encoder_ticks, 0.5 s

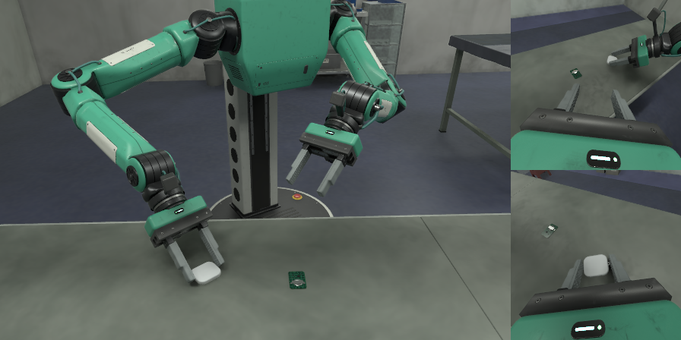R joints 42 73 -56 91 -109 28 8, 679 -521 18, 75 15 -64, 20 -98 0, 51. L joints 59 -10 -54 66 55 -56 167, 669 -295 119, 27 -77 -58, -94 -34 0, 62. Torso joints 512. Camera 1183 -674 483, -78 41 -47, 48 88 -3
2531,2883,1411,3088,803,2368,2140,51,2725,1930,1430,2805,2672,1416,3943,62,512

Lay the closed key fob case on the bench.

2532,2885,1412,3088,812,2368,2135,48,2725,1930,1430,2805,2672,1415,3943,62,512
